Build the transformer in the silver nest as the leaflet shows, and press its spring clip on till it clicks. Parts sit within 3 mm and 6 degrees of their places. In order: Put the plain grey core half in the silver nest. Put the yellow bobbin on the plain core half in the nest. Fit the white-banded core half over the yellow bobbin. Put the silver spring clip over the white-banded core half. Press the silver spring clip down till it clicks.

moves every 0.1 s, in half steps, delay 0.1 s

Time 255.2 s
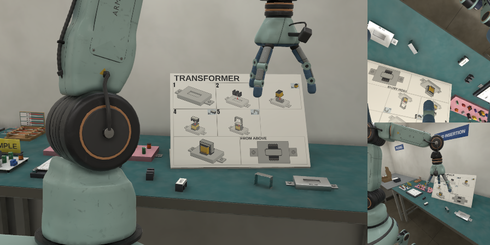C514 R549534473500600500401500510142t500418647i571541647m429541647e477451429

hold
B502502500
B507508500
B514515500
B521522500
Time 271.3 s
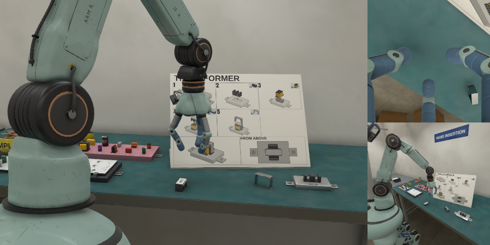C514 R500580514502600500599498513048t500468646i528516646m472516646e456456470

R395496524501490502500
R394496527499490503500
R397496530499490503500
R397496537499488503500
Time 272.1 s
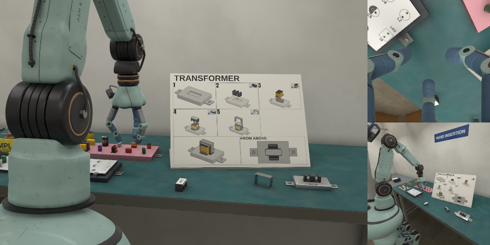C514 R457579531502600500596498529048t500468646i528516646m472516646e443454470

R424498577499490503500
R430498585501490502500
R435498589501490502500
R440498590501490502500
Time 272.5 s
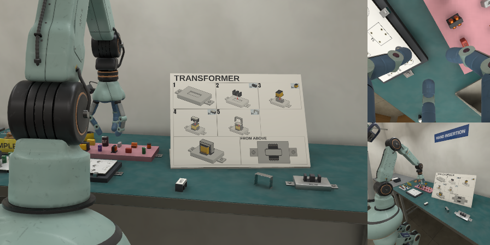C514 R443578546501600500594499535048t500468646i528516646m472516646e440458478

R444498595501490502500
R448498597501490502500
R449500596501490502500
R452500596501490502500
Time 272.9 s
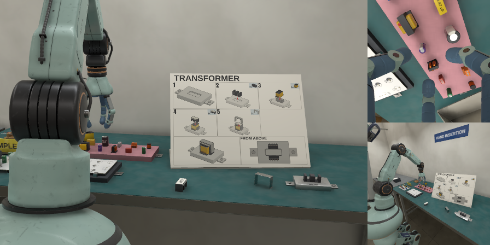C514 R429578570501600500590500543048t500468646i528516646m472516646e435470495

R454498595501490502500
R450500597501488502500
R450504597503488501500
R456514591503490501500
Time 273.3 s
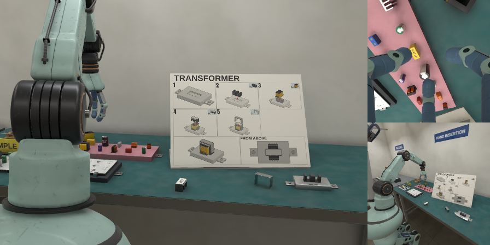C514 R419578591500600499586500551048t500468646i528516646m472516646e430486510

R461526580503494501500
R470538562503496501500
R483540536503496501500
R494530516
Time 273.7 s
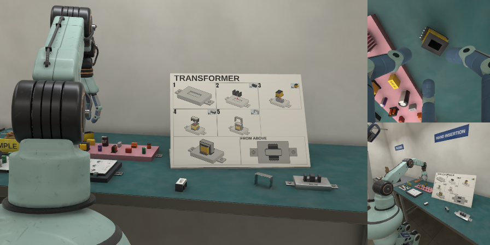C514 R412585604500600500584500554048t500468646i528516646m472516646e426502519

R499514506
R500504500500500500500
hold
hold
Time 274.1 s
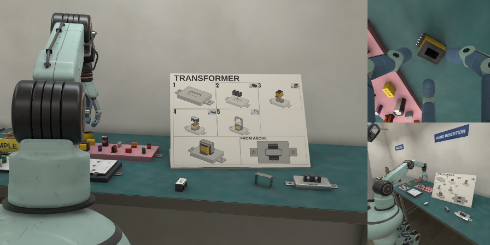C514 R412588605500600500584500554048t500468646i528516646m472516646e425507520

R502516503
R503532505500498500500
R502538503
R501532502
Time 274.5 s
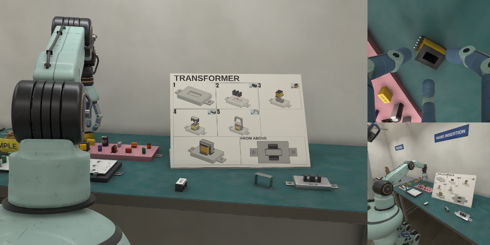C514 R412592605500600500583500555048t500468646i528516646m472516646e425509521

R500526500
R500516500
R500508500
hold
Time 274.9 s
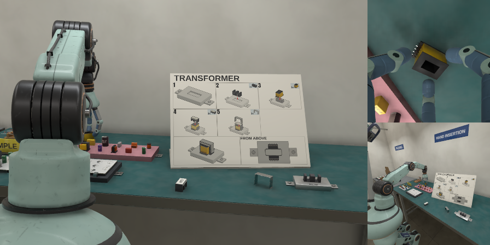C514 R412597605500600500583500555048t500468646i528516646m472516646e425511522

hold
Rt500510500i492495500m509495500
Rt500503499i497498499m504498499
Rt500503500i498499500m503499500
Rt500504500i497498500m504498500
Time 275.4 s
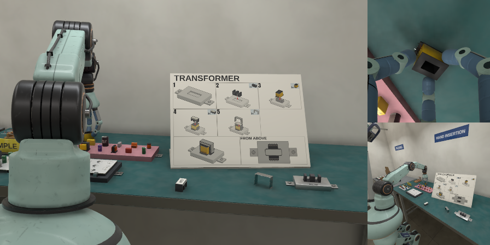C514 R412597605500600500583500555039t500472646i524514646m477513646e425511522

Rt500503501i498499501m503498501
Rt500504501i497498501
Rt500501500i499500500
Rt500503498i496497498m504498498
R500496500t500502498i496498498m503498498
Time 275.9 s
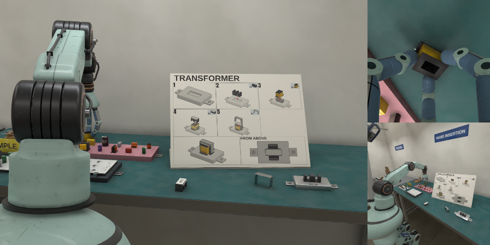C514 R412597605500600500583500555033t500476647i522513647m479512647e425511522

R500488500t500504499i495497498m505497498
R500476500
R500464500
R500466500t500504499
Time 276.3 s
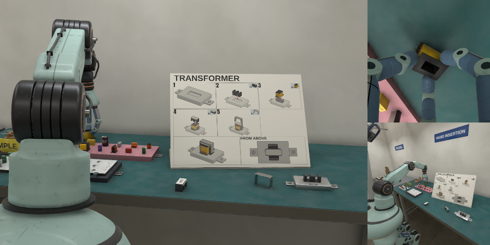C514 R412593605500600500583500555031t500477646i522512646m480511646e425509521

R500484500t500505498i494497498m505498498
Ri493496498m506497498
Rt500505498m507497498
hold
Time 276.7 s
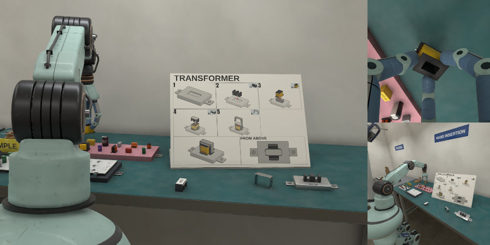C514 R412590605500600500583500555031t500477646i521512646m480511646e425509521

R502484496i493496497
R504456492500498500500
R513438477500494500500
R526434453500492500500
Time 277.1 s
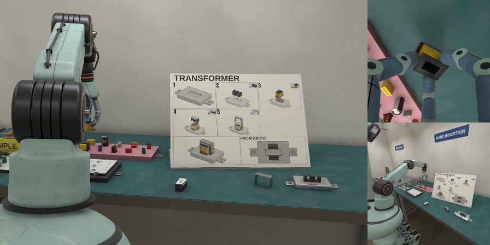C514 R413584604500600500583500556030t500478646i521512646m480511647e427501518

R540446431502492499500
R549468415502490499500
R555486407499488498500
R555496404499488498500
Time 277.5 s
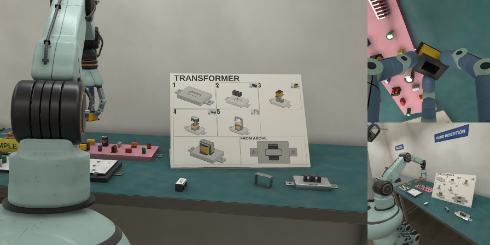C514 R422575588500600502578499562030t500478646i521512646m480511647e432479504

R553500405499488498500
R553502405499488498500
R556502408499488498500
R559502409499486498500
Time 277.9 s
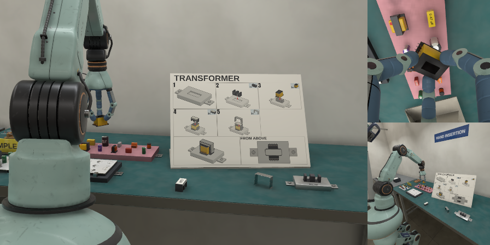C514 R434574567501600502572498569030t500478646i521512646m480511647e438465489

R562502411499486498500
R566502413497488499500
R573500418497488499500
R577500425499488498500
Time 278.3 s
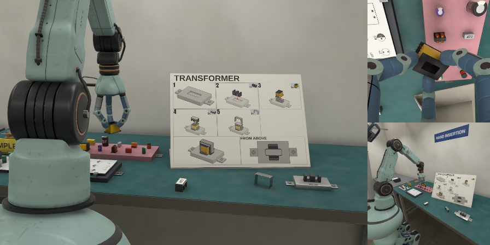C514 R448575548501600502565498576030t500478646i521512646m480511647e442457476

R583500430501488497500
R588500437499488498500
R592500444499488498500
R598500452502488499500
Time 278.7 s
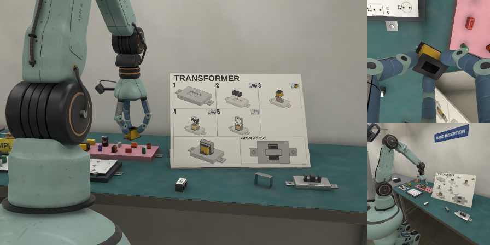C514 R464575534501600503558497581030t500478646i521512646m480511647e444454470

R598500459501488497500
R603500463499488498500
R604500467499488498500
R606500471501488497500
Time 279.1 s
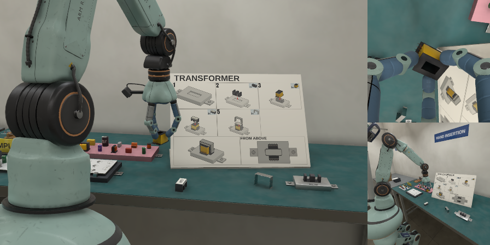C514 R488575524501600504550496587030t500478646i521512646m480511647e451454468

R606500471501488497500
R607500472501488497500
R605500476499488498500
R606500478501486497500
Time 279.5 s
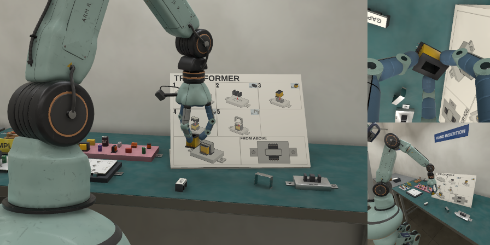C514 R512575517501600505541495591030t500478646i521512646m480511647e461457470

R606500478501488497500
R608500477501488497500
R609500478502488499500
R605500479502488499500
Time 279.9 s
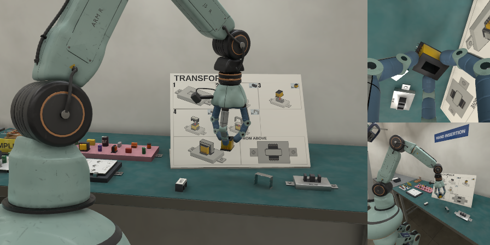C514 R535575512501600506532494594030t500478646i521512646m480511647e474463472

R608502477501488497500
R607502475501488497500
R603504477502488499500
R606508478502488499500
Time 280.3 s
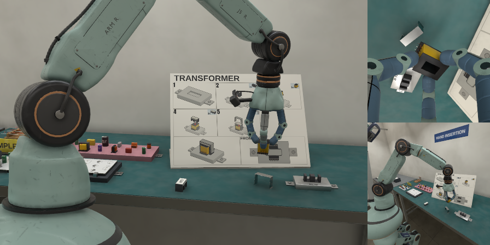C514 R559575507501600507523493597030t500478646i521512646m480511647e490473472

R602512478501490497500i492497497m507496497
R593516480501490497500
R574522483
R548530489500496500500
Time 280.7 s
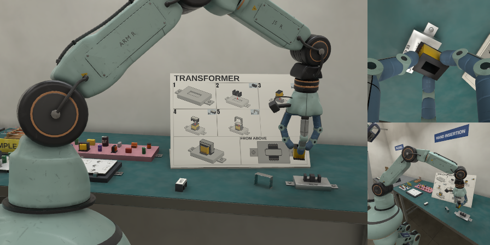C514 R578578503500600507516493598030t500478646i521513646m480511647e501483471

R525524495
R509512499
R501502502501500497500
hold
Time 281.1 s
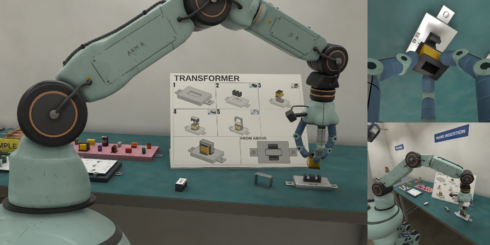C514 R585582501500600507514493599030t500478646i521513646m480511647e507490471

hold
R502514499503500498500
R502528499506498498500
R501528497504498499500
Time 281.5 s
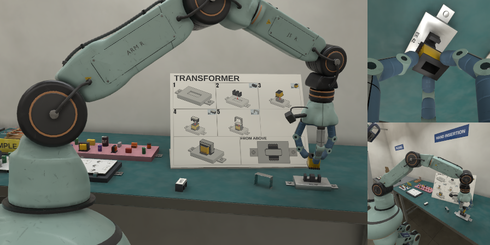C514 R585584501501600508514492599030t500478646i521513646m480511647e507489471

R500522500
R500512500i493496497m508498497
R500506500
R499504503
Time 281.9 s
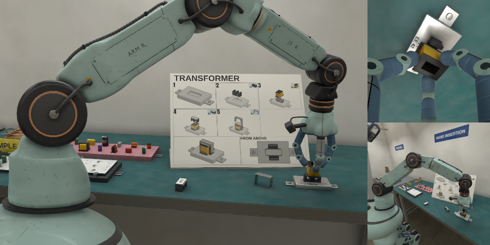C514 R585589501501599510513490599030t500478646i521512646m480511647e508491471

R501502504
R501502504
R501502504496500501500
R501504504491500501500
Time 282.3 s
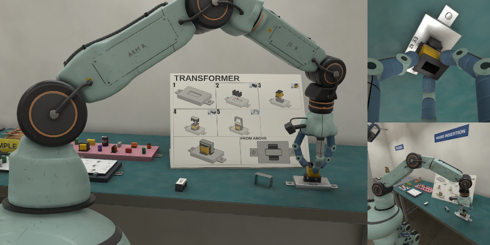C514 R585589502501600510513490599030t500478646i521512646m481511646e508492471

R501504502490500500500
R501504502491500501500
R499502503491500501500
hold
